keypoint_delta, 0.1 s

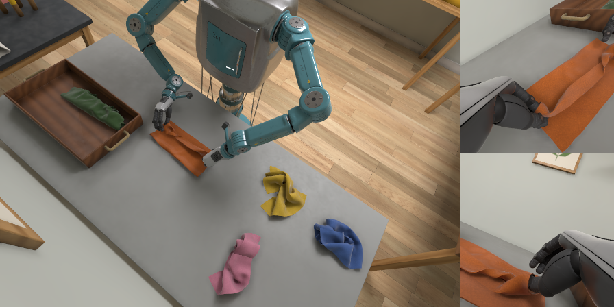R -186 955 631, 2 68 -73, -46 -64 -61, 17, tips 15 31 124, 21 63 125, 4 63 125. L 25 955 488, -7 92 39, 78 -19 59, 0, tips 15 -44 125, 23 -51 126, 5 -47 126. Base. Camera 1792, 10 87 48, 99 -12 0

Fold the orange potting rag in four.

R501500502498497496502503502t500499500i500499500m500499500 L500500500t501484494i497512495m500504498 B500500500
